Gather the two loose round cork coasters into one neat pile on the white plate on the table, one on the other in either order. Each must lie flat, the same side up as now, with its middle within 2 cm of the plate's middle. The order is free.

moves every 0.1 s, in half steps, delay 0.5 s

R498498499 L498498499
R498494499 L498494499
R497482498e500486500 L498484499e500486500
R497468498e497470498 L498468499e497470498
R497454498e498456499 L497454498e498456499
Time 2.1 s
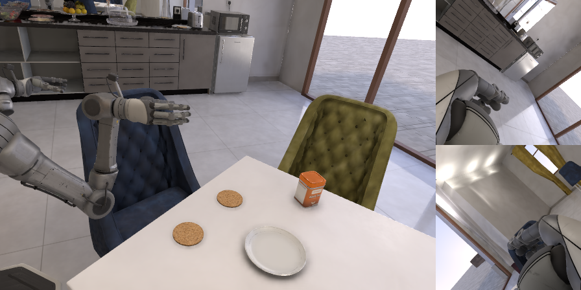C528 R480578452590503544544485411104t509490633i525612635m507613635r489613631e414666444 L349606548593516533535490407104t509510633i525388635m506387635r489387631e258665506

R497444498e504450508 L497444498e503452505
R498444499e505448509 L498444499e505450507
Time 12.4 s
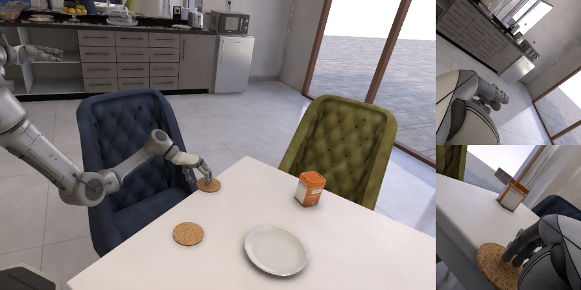C528 R501673493539592491589460477053t513517634i525584636m506588636r489588632e413642427 L349575548593516533535490407104t509510633i525388635m506387635r489387631e258634506

R517498495494498472500t500506498i499496499m500498499r500498500
R518496496492498471500t500506499i500496499m500498499r500501500
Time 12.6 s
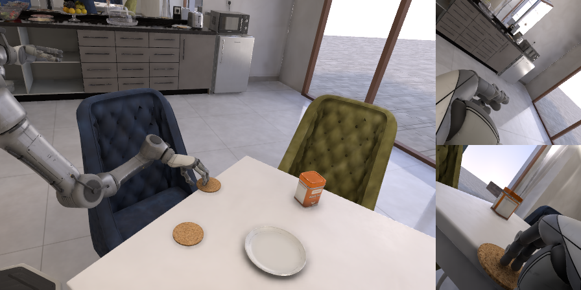C528 R500674493547588489585452479043t514521634i525579636m506583636r489583632e412643426 L349575548593516533535490407104t509510633i525388635m506387635r489387631e258634506

R512496497495498478500t499497501i500502500m500499500
hold
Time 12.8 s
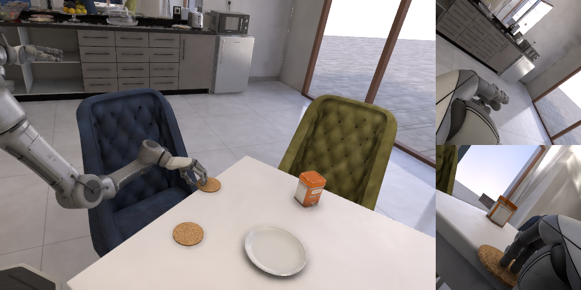C528 R500675493558581487578441481035t514526634i525576635m506578635r489578632e413643425 L349575548593516533535489407104t509510633i525388635m506387635r489387631e258634506

Rt499496501i500503501
hold
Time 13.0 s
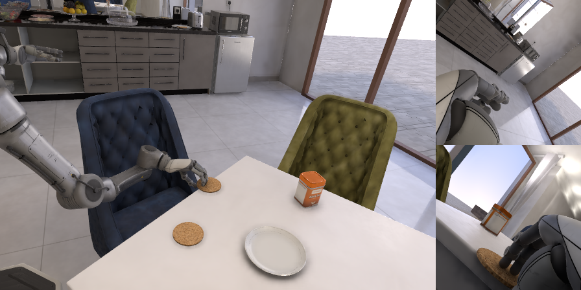C528 R502675492566574485572433483031t515527634i525574635m506575635r489574632e414642425 L349575548593516533535490407104t509510633i525388635m506387635r489387631e258634506

Rt500501500r500498500
R498496499t501504500i500497500m500497500r500495500
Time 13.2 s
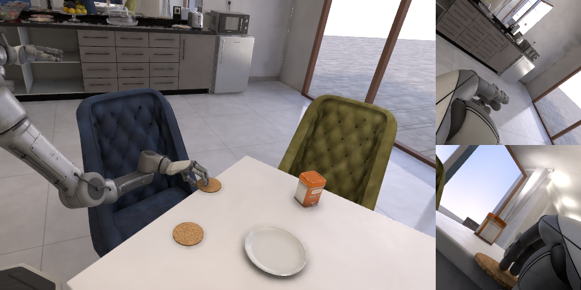C528 R504674492573566484565425486025t515531633i524571634m506574635r489574632e415641426 L349575548593516533535490407104t509510633i525388635m506387635r489387631e258634506

Rt501505500i500495500m500496500r500494500
R500494497t501505500i500495500m500496500r500494500
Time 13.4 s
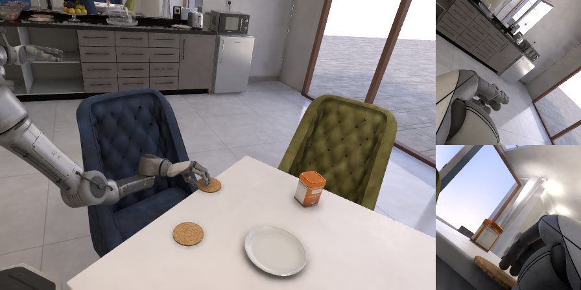C528 R505674492576563483561422487028t515529634i525572635m506574635r489575632e416641426 L349575548593516533535490407104t509510633i525388635m506387635r489387631e258634506

Rt501504500i500495500m500496500r500494499
R498494499t501504500i500495500m500496500r500494499
Rt501504500i500495500m500496500r500494500
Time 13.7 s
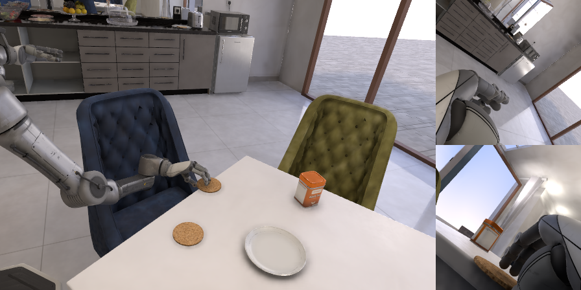C528 R505674492576563483562422487031t515527634i525574635m506574635r489575632e416641426 L349575548593516533535490407104t509510633i525388635m506387635r489387631e258634506

R498494499t501504500i500495500m500496500
R498494499t500499500i500499500m500496500r500495500
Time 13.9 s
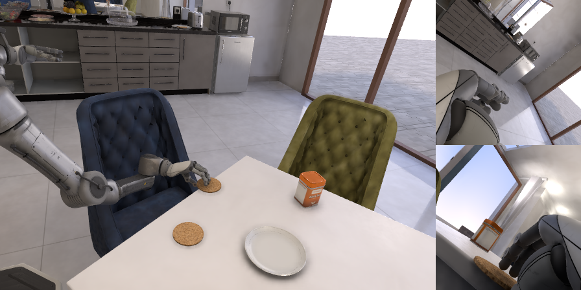C528 R505674492576563483562422487025t515530634i525572635m506571635r489571632e416641426 L349575548593516533535490407104t509510633i525388635m506387635r489387631e258634506

R498492499t500502499i500497499m501500500r500499500
R498490499t501509497i499494498m500499499r500498499
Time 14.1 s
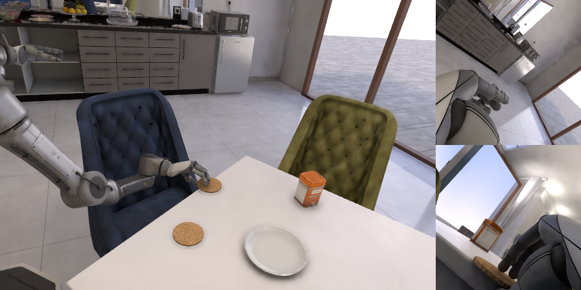C528 R505674492576563483562422487020t516533634i525568636m506569635r489567632e416641426 L349575548593516533535490407104t509510633i525388635m506387635r489387631e258634506

R500480497t502516495i499491497m500498498r500498499
R504470495t501516495i499490496m500496498r500497499
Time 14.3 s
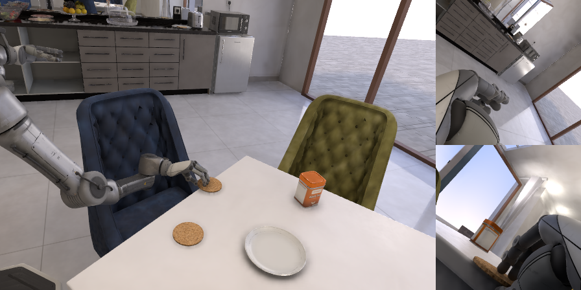C528 R505674492576563483562422487015t516535634i525566636m506566635r489563631e416641426 L349575548593516533535490407104t509510633i525388635m506387635r489387631e258634506

R512454491t500512496m500497499r500497499
R523440487t500510497r500496498
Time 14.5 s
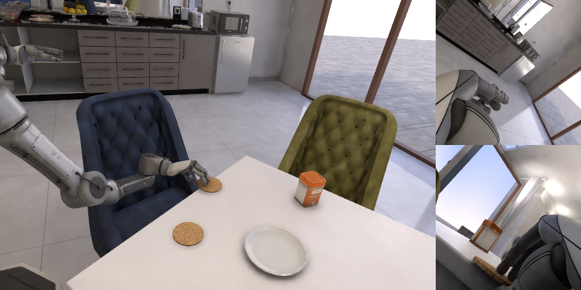C528 R505673492576563483562422487014t516535635i525565636m506565636r489561632e416641426 L349575548593516533535490407104t509510633i525388635m506387635r489387631e258634506

R533432480t500509497
R539436477t499508498i498492498r500497499
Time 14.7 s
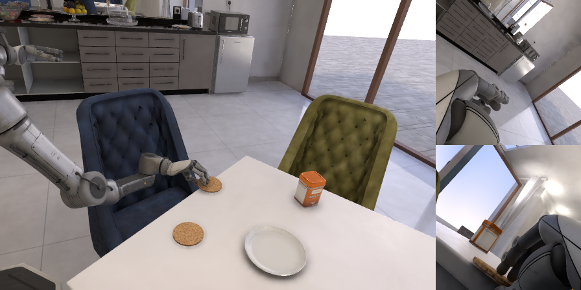C528 R505673492576563483562422487012t516536634i525564636m507565635r489561632e416641425 L349575548593516533535490407104t509510633i525388635m506387635r489387631e258634506

R529454480t499509498m500499500
R512478491t499509497i499491497
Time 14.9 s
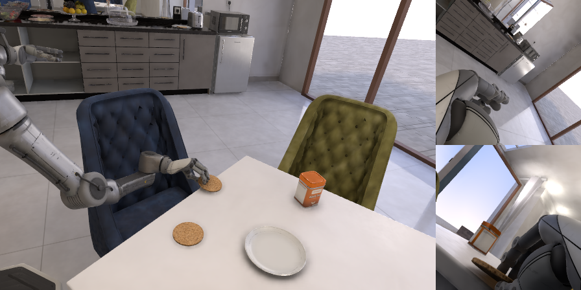C528 R505670491576563483562422487005t517541632i525562635m506563634r489560631e417641424 L349575548593516533535490407104t509510633i525388635m506387635r489387631e258634506

Rt499510497i499490497m500498500
Rt499510496m500497499r500497499
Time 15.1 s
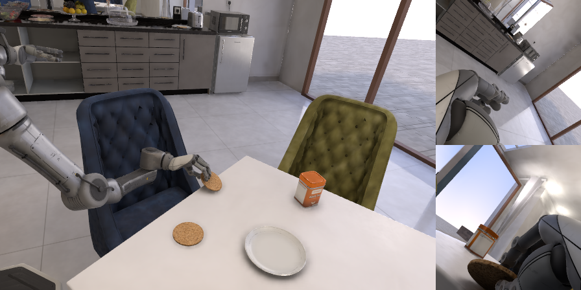C528 R508664490576563483562422487003t517543632i525561634m506562634r489559631e418641422 L349575548593516533535490407104t509510633i525388635m506387635r489387631e258634506

Rt499511496
R508494483500502500500t499511496i498490496
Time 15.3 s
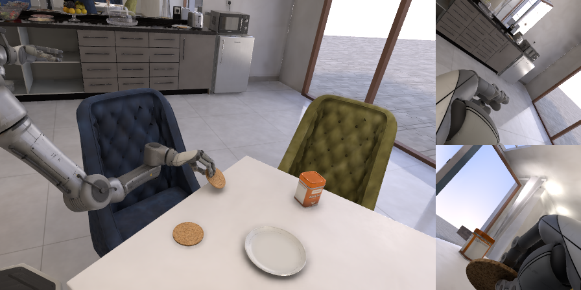C528 R512658488576563483562423487002t517543632i525561635m506562634r489559631e421640420 L349575548593516533535490407104t509510633i525388635m506387635r489387631e258634506

R520488462500504500500t499512496
R536482439500506500500t499511496
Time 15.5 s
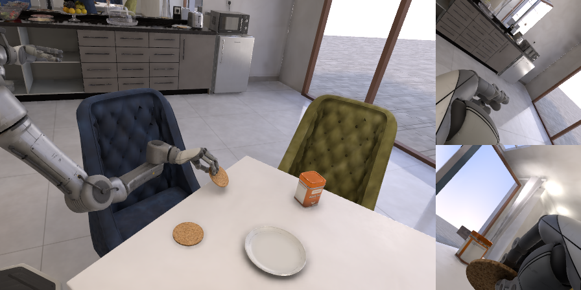C528 R514655487576563483562423487002t517543633i525561635m506561634r489559631e422639419 L349575547593516533535490407104t509510633i525388635m506387635r489387631e258634506

R546480422501508498500t498511496
R554480413501512498500t498512496e528486455
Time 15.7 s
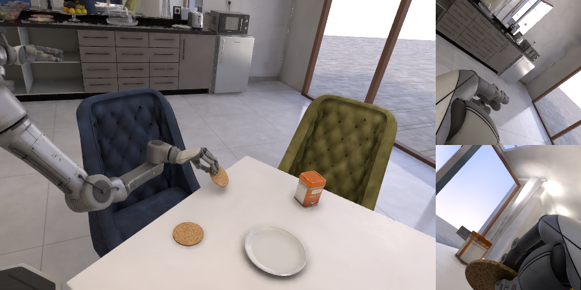C528 R514655487576563483562422487002t517543633i525561635m506561634r489559631e422639419 L349575548593516533535490407104t509510633i525388635m506387635r489387631e258634506

R555484411500512500500t498512496
R555484411500510500500t498511496
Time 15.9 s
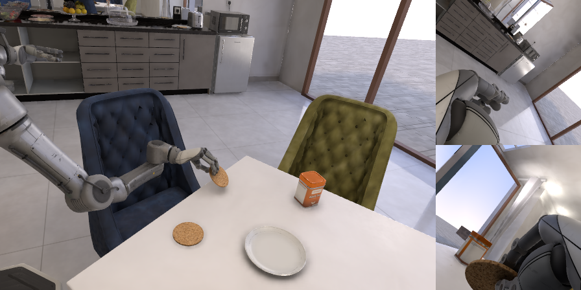C528 R514655486576563483562422487002t517542633i525560635m507560634r489558631e422639419 L349575548593516533535489407104t509510633i525388635m506387635r489387631e258634506

R555488408500510500500t498511496
R555490411500512500500t498511496
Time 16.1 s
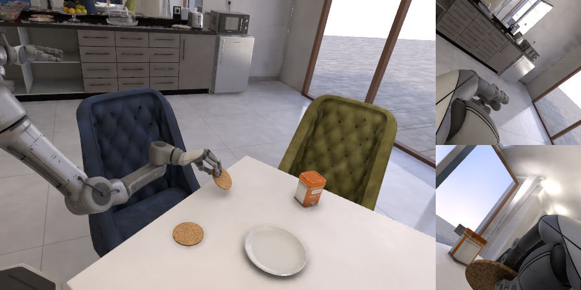C528 R518654481575563482562423486002t517542633i524560635m507560634r489558631e424639415 L349575548593516533535490407104t509510633i525388635m506387635r489387631e258634506

R556494409500512500500t498511496
R555496411500510500500t497511496m500497499
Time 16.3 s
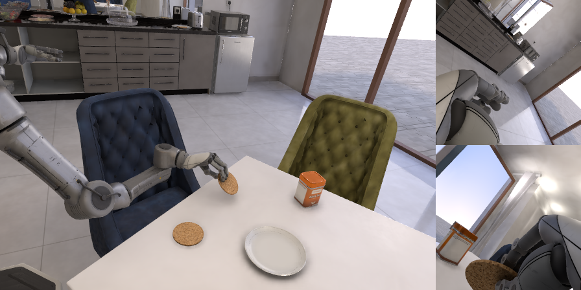C528 R522652474575563480561423484002t517542633i524560635m506560634r489558631e426638410 L349575547593516533535490407104t509510633i525388635m506387635r489387631e258634506

R555502408500510500500t497511496
R555504411501510498500t497511496
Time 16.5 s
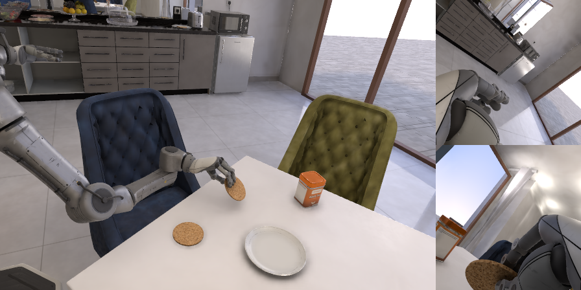C528 R529651462574563476560423481002t517542633i524560635m506560634r489558631e429636405 L349575548593516533535490407104t509510633i525388635m506387635r489387631e258634506

R555510411500510500500t497511496
R553514414500510500500t497511496
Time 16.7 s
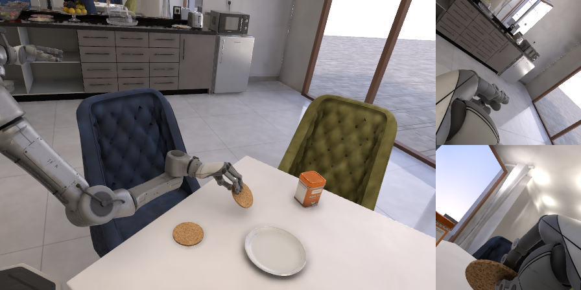C528 R534650455573564474560423479002t517542633i524560635m506560634r489558631e431635401 L349575548593516533535490407104t509510633i525388635m506387635r489387631e258634506

R546522419500508500500t497511496
R538526433t496511496
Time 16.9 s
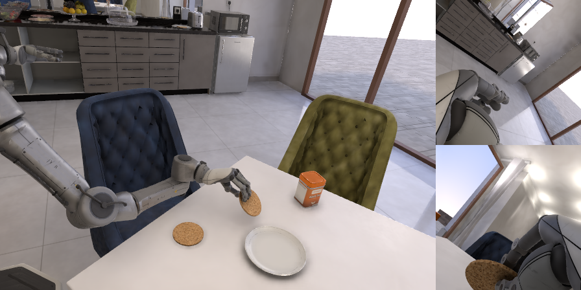C528 R541650444571564471559423476002t517542633i524560635m507560634r489558631e433633398 L349575548593516533535490407104t509510633i525388635m506387635r489387631e258634506

R528530445t496511496
R517528465t496511496
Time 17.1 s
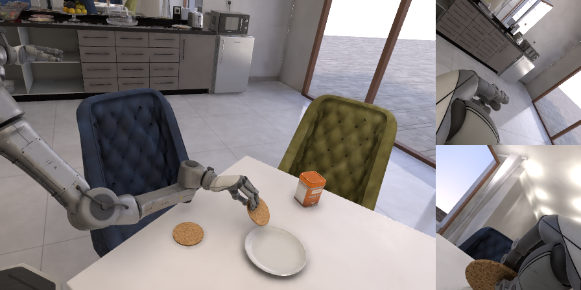C528 R546651437570564469559423474001t517542633i524560635m507560634r489558631e435631395 L349575547593516533535490407104t509510633i525388635m506387635r489387631e258634506

R510526477t496511496
R503516490t496511496i499491497
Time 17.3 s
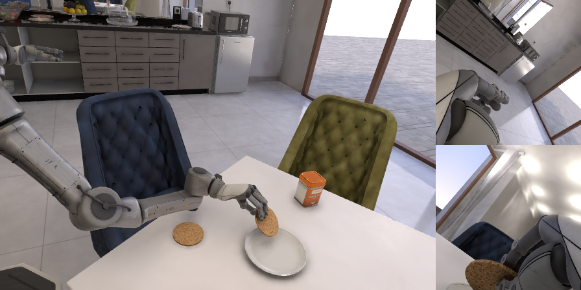C528 R553653425569564466557423472001t517542633i524560635m507560634r489558631e437629393 L349575547593516533535490407104t509510633i525388635m506387635r489387631e258634506

Rt496511496
Rt495511496
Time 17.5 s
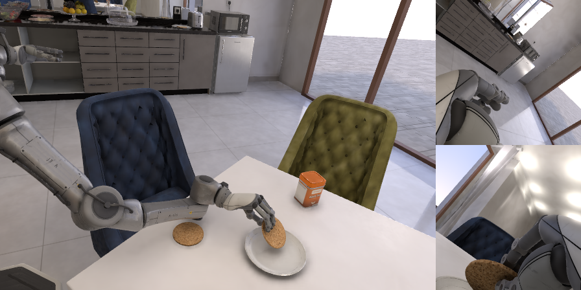C528 R558656418568564465557423471001t517542633i524560635m507560634r489558631e438627392 L349575547593516533535490407104t509510633i525388635m506387635r489387631e258634506

Rt495511496
Rt496510497i499492497
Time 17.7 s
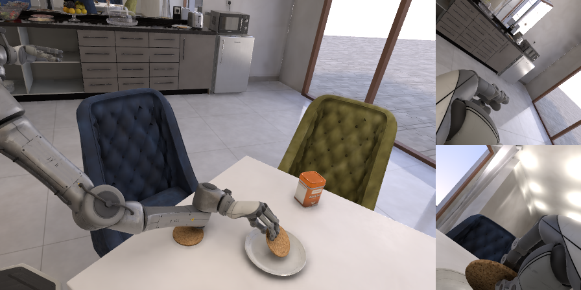C528 R560659413568564464557423471001t517542633i524560635m507560634r489558631e439627392 L349575547593516533535490407104t509510633i525388635m506387635r489387631e258634506

R496502502502500501500t498505499i499496499m500499500r500499500
R493508505503500505500t500500499i500501500m500501500r500501500
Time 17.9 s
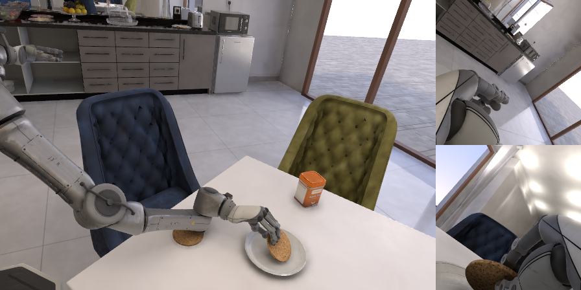C528 R561661412568564465557423471002t517542633i524560635m507560634r489558631e440626393 L349575548593516533535490407104t509510633i525388635m506387635r489387631e258634506

R493510505505500509500t500500499
R496510502506500512500t500500499i500501500m500501500r500501500
